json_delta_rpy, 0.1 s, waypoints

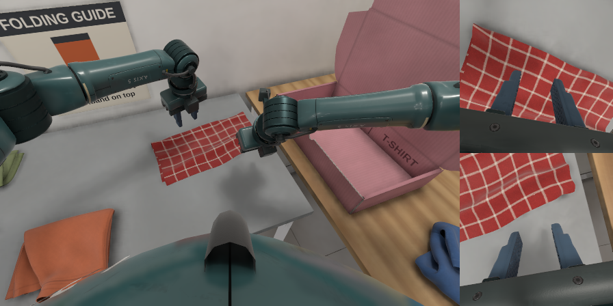R 503 -61 870, 46 14 -88, 31 -95 1, 40. L 607 128 877, 20 11 -97, 61 -79 4, 40. Base. Head 0 50. Camera 106 0 1313, 64 0 -77, 0 -100 0

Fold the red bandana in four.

{"right": {"position": {"x": 10.0, "y": 30.0, "z": -10.0}, "rotation": {"roll": 1.0, "pitch": -4.3, "yaw": 4.2}}, "left": {"position": {"x": 25.0, "y": -15.0, "z": -15.0}, "rotation": {"roll": 4.1, "pitch": -2.5, "yaw": -8.9}}, "base": {"forward": 0.0, "left": 0.2, "turn_left": 0.0}, "head": {"pan": 0.2, "tilt": 0.0}}
